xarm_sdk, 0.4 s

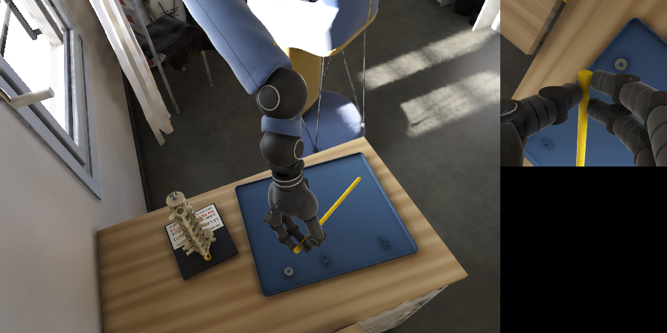R 561 -905 203, 29 -16 -94, -96 -6 -29, 4, tips 0 -12 176, 15 15 178, -15 13 178. Base. Camera 742 -1154 935, -46 37 -81, 74 67 -11
arm.set_servo_cartesian([560.8, -904.7, 202.6, -163.1, -9.7, -89.1])
arm.set_gripper_position(22)
arm.move_thumb(0.0, -12.3, 175.9)
arm.move_index(15.2, 14.8, 177.9)
arm.move_middle(-15.2, 13.4, 177.9)
base.move(0.0, 0.0, 0.0)

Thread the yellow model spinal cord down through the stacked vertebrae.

arm.set_servo_cartesian([527.9, -924.6, 294.9, -156.5, -24.4, -71.0])
arm.set_gripper_position(0)
arm.move_thumb(0.0, 12.6, 162.0)
arm.move_index(15.2, -7.9, 168.0)
arm.move_middle(-15.2, -8.4, 167.9)
